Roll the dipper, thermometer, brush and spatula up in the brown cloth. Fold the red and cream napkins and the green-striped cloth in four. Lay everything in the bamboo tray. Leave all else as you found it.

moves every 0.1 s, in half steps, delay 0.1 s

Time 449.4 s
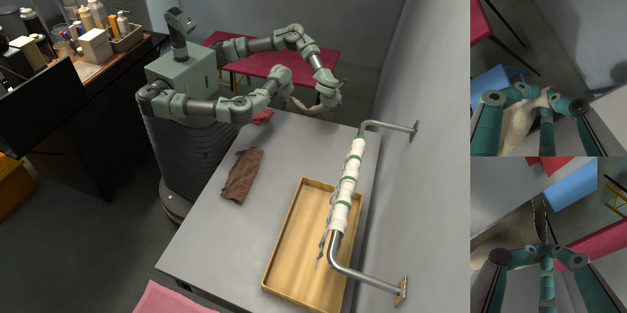C546 R567724571524582552484450585000t500487645i504498647m494500647e507678487 L619724547536581546588487454006t500500647i518490643m491492648e570653582

R489514459 L488514461
R485516452 L485516452
R482516450 L482514450
R479514447 L479512447
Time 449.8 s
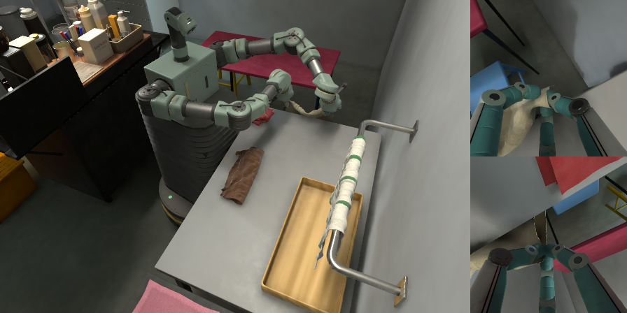C546 R565726564524582552484450585000t500487645i504498647m494500647e506679481 L618727541536581546588487454006t500500647i518490643m491492648e570655576

R477512445 L476512447
R476510447 L476510447
R475508445 L473510447
R473508447 L473508447
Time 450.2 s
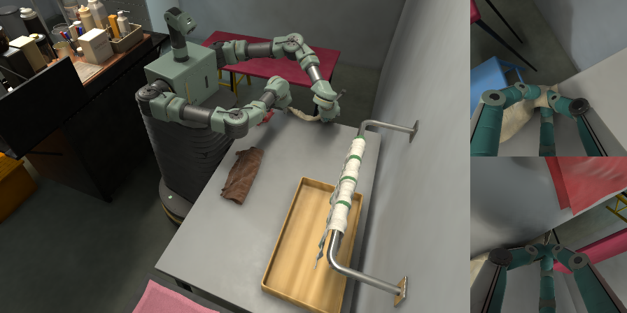C546 R562729556524582552484450585000t500487645i504498647m494500647e503681473 L615729532536581546588487454006t500500647i518490643m491492648e568657568

R473508447 L473506447499500499500
R473508447 L473504447
R473506447499500501500 L473504447497500500500
R472504446 L472504448
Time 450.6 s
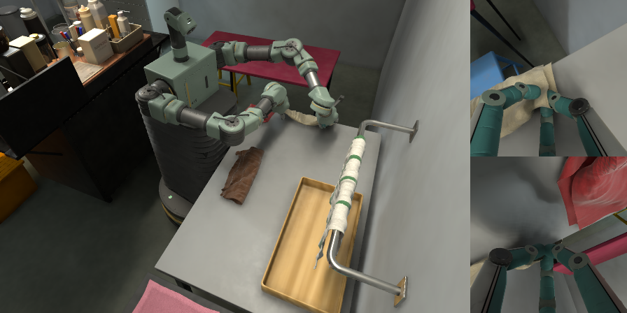C546 R559730547524582552484450585000t500487645i504498647m494500647e499683464 L611731523537581545588486454006t500500647i518490643m491492648e566659561

R470504447496500502500 L470504447
R470504447496500502500 L470504447497500500500
R470504447496500502500 L470504447496500502500
R470504447496500502500 L469502448
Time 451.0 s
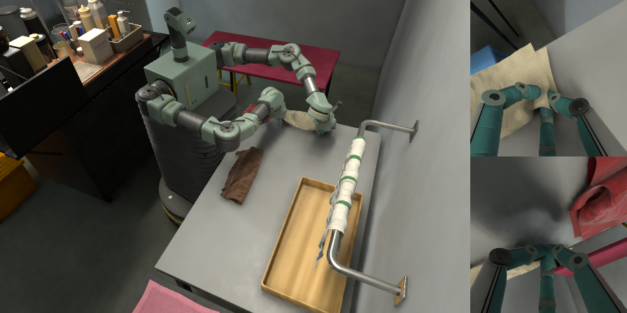C546 R554732539523583551484452586000t500487645i504498647m494500647e495683457 L607732515536582544588486454006t500500647i518490643m491492648e563661553

R469502448494500503500 L470502450494500503500
R470502450493500504500 L470502450493500502500
R470502450492500503500 L470502450492500503500
R470504450490500504500 L470504450490500504500
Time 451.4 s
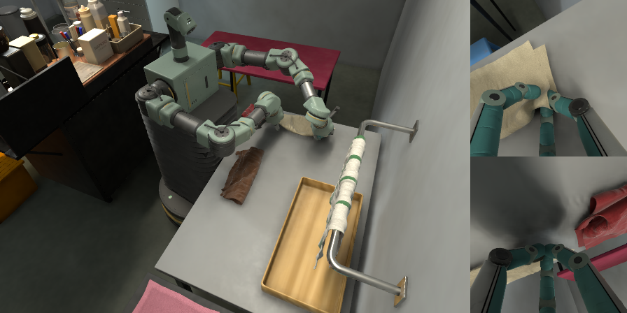C546 R550732530522585548485454588000t500487645i504498647m494500647e490682451 L602733506535584542588486455006t500500647i518490643m491492648e560663547

R469504448490500504500 L468504450490500504500
R469504451489500506500 L469504451489500506500
R472502457490500504500 L471502455490500504500
R475502462492500503500 L475500462490500504500
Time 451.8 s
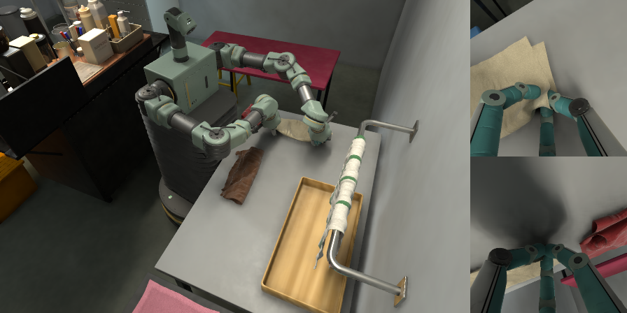C546 R545734522520588543486459590000t500487645i504498647m494500647e486680446 L598734498532587537588486456006t500501647i518490643m491492648e557665542

R481500471493500502500 L479500472
R485500478494500503500 L484500479
R490498488 L490500490497500500500
L493498496
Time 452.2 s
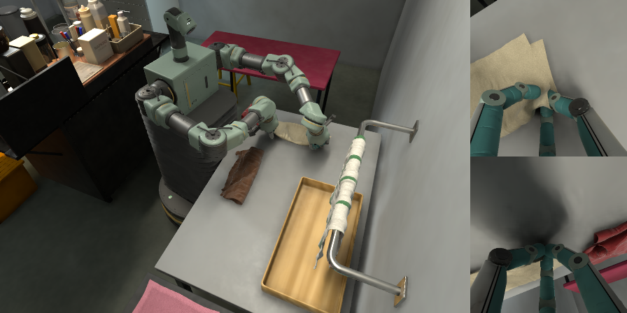C546 R543734517519590540487462591000t500487645i504498647m494500647e484678443 L595734493531589534589486456006t500501647i518490643m491492648e555666539

hold
hold
R499498501
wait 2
R500498503 L499498504
hold
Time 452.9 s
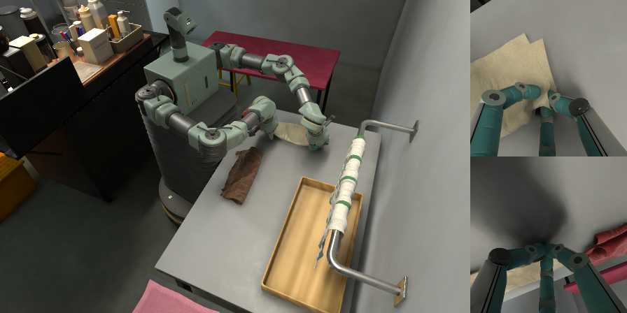C546 R542734516518590540487462592000t500487645i504498647m494500647e483677442 L594734492531589534589486456006t500501647i518490643m491492648e555666539

hold
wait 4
Ri484495490m515494491 Lt500490494i499500501m516512491
Rt500505499i492499495m508499495 L497496503t500498497i496502502m509509494
Rt500500501i504506498m497505498 Lt500510499i495503503m500503498
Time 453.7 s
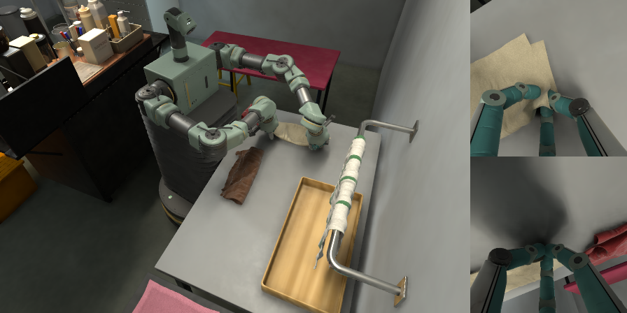C546 R542734517518590540487462592000t500487645i504498647m494500647e484677443 L594735493531589534589486456006t500501647i518490643m491492648e555666539

Rt500499502i508509500m494506500 Lt500513500i495503503m497501499
Ri508508500m493506500 L499496501t500512500m497500499
Rm496503501 Lt500508500
Rt500497500i505503500m496503500 Lt500505500i501499500m496498500
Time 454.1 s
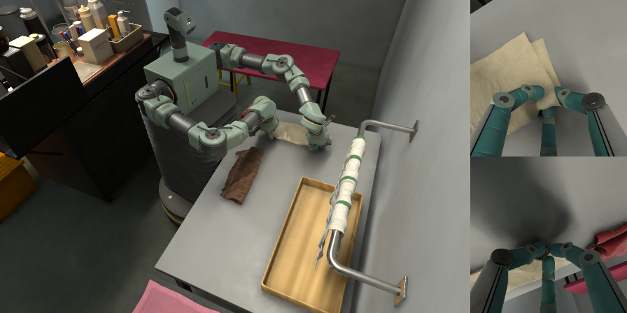C546 R542734517518590540487462592010t500486647i511506647m488507647e484677443 L595734493531589534589486456012t500514647i513493646m489494647e555666539

L497496503i502499500m497498500
Lt500501500
R499496501
Rt500497500i503502500m497502500 L499496501t500503500i503498500m497498500
Rt500497500 Li503498500
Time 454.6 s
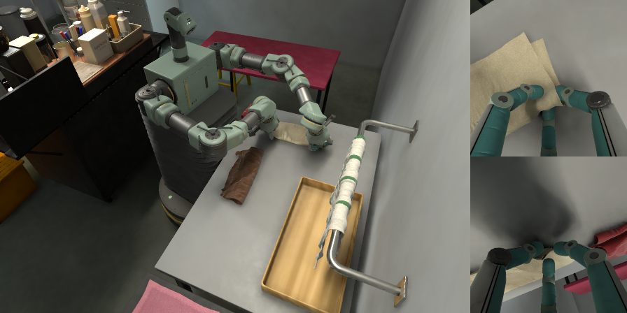C546 R542734517518590540487462592017t500483646i514508647m486509646e484677443 L595734493531589534589486456018t500517646i514492647m485492647e555666539

hold
L499496501
Rt500496500i503502500m497502500 Lt500503500i503498500m497498500
hold
